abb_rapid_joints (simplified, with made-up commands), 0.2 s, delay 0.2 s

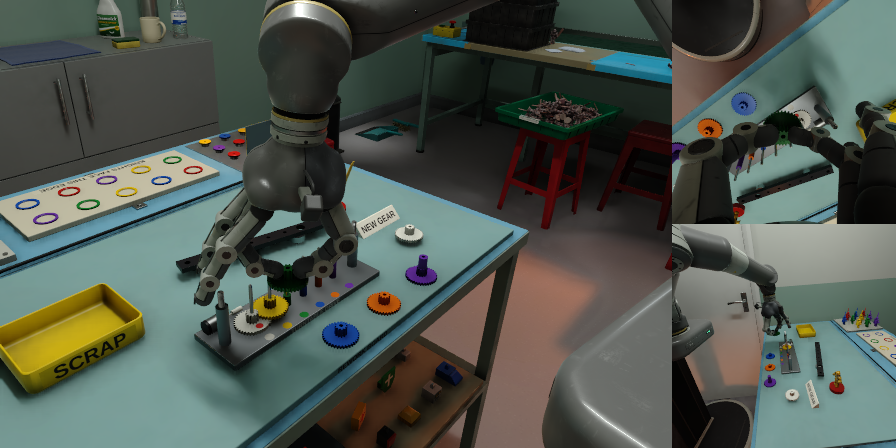R joints 42 61 86 122 -90 80 -10, 484 181 125, 4 8 -100, 46 88 9, 9, tips 0 -18 158, 30 97 175, 0 14 159, -30 96 175. Torso joints 733. Base. Camera 34 471 493, 68 -55 -49, -62 -79 3
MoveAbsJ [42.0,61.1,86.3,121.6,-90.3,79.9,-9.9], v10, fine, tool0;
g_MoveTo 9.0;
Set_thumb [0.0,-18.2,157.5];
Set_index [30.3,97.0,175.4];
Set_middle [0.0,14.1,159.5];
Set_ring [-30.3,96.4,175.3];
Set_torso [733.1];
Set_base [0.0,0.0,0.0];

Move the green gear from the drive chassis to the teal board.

MoveAbsJ [37.8,64.4,82.9,125.4,-92.5,76.9,-36.2], v300, fine, tool0;
g_MoveTo 0.0;
Set_thumb [0.0,-10.9,154.4];
Set_index [30.3,95.0,176.5];
Set_middle [0.0,3.6,154.4];
Set_ring [-30.3,94.8,176.0];
